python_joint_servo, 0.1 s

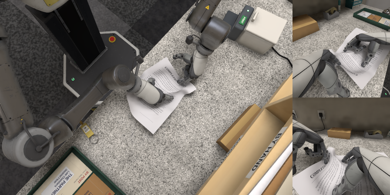R joints 51 41 -102 114 -10 -58 144, 501 -1 17, 4 53 -85, 99 -12 -2, 61, tips 10 -2 134, 17 102 136, 7 47 79, -11 43 71. L joints 80 49 -118 111 75 -16 63, 497 95 35, -57 -23 -79, -76 51 40, 56, tips 11 -2 134, 16 -100 136, 7 -47 80, -11 -43 72. Torso joints 851. Camera 623 -233 953, -15 17 -97, 75 66 -1
right.servo_j([0.888, 0.715, -1.789, 1.988, -0.183, -1.015, 2.505])
right.gripper.move(0.061)
right.move_thumb(0.010, -0.002, 0.134)
right.move_index(0.017, 0.102, 0.136)
right.move_middle(0.007, 0.047, 0.079)
right.move_ring(-0.011, 0.043, 0.071)
left.servo_j([1.393, 0.857, -2.063, 1.940, 1.311, -0.285, 1.091])
left.gripper.move(0.056)
left.move_thumb(0.011, -0.002, 0.134)
left.move_index(0.016, -0.100, 0.136)
left.move_middle(0.007, -0.047, 0.080)
left.move_ring(-0.011, -0.043, 0.072)
torso.move(0.851)

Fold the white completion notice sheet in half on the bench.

right.servo_j([0.889, 0.715, -1.789, 1.988, -0.182, -1.017, 2.505])
right.gripper.move(0.045)
right.move_thumb(0.010, 0.009, 0.135)
right.move_index(0.017, 0.092, 0.137)
right.move_middle(0.006, 0.047, 0.076)
right.move_ring(-0.011, 0.043, 0.068)
left.servo_j([1.394, 0.855, -2.065, 1.938, 1.317, -0.286, 1.090])
left.gripper.move(0.057)
left.move_thumb(0.010, -0.002, 0.134)
left.move_index(0.015, -0.102, 0.135)
left.move_middle(0.006, -0.047, 0.080)
left.move_ring(-0.011, -0.043, 0.071)
